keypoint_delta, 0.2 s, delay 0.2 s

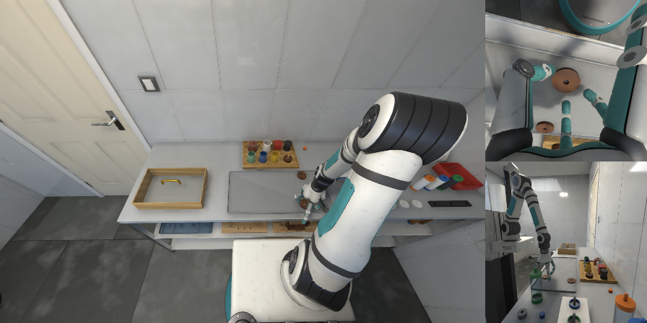R 335 781 375, 0 100 0, -75 0 66, 66, tips 0 -41 147, 113 -36 129, 24 33 146, -24 33 147, -112 -37 130. Base. Camera 821, 0 77 64, 100 0 0

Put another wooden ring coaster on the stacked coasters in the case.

R499509501504500497498500503t500500500i500500500m500499500r500500500l500500500 B500500500
